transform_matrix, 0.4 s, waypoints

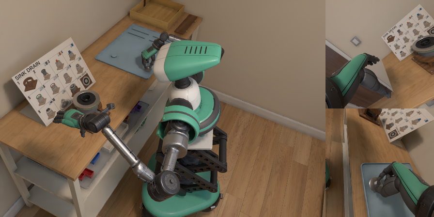R 329 -430 37, -2 0 -100, 84 55 -2, 7, tips 15 30 124, 16 59 125, 6 44 68, -9 40 60, -21 40 54. L 517 328 270, 32 -13 -94, -87 35 -34, 96, tips 15 12 123, 21 -106 124, 4 -106 125, -13 -107 122, -28 -104 102. Base. Camera 118 1066 1235, 4 -69 -72, -98 -15 10
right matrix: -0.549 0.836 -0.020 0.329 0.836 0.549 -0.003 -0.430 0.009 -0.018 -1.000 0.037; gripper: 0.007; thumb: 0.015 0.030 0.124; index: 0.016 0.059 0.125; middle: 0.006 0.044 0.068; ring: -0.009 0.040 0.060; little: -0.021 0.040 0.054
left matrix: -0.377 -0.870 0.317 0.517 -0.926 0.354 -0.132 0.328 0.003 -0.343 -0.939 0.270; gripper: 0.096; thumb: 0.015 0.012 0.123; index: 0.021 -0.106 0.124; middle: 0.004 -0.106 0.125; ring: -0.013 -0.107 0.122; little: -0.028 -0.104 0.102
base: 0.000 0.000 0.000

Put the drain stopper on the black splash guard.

right matrix: -0.549 0.836 -0.009 0.337 0.836 0.549 0.003 -0.416 0.008 -0.006 -1.000 0.067; gripper: 0.000; thumb: 0.016 0.041 0.121; index: 0.018 0.048 0.122; middle: 0.006 0.044 0.064; ring: -0.009 0.041 0.057; little: -0.021 0.041 0.051
left matrix: -0.378 -0.870 0.317 0.518 -0.926 0.354 -0.132 0.328 0.003 -0.343 -0.939 0.270
base: 0.000 0.001 0.000
